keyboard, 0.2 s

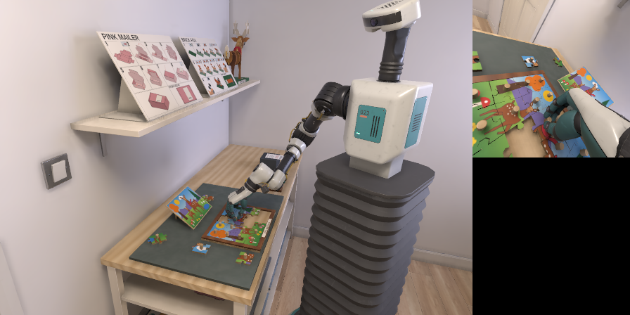R 10 692 1092, -5 100 -1, -97 -5 -23, 4, tips 15 38 124, 24 55 126, 6 57 125, -10 41 59, -21 40 54. Base. Camera 742, 0 36 93, 100 -1 0

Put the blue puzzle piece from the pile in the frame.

> d1 s1 x4
